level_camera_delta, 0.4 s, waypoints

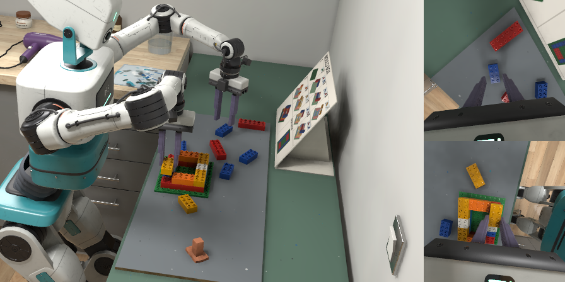R -44 944 1498, 0 100 0, -100 0 9, 30. L 128 958 1819, 0 100 0, 82 0 -57, 48. Base. Camera 1024, 4 50 87, 100 -9 0

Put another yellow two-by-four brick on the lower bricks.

R500501499500500500490 L503506505500498499500 B500500500
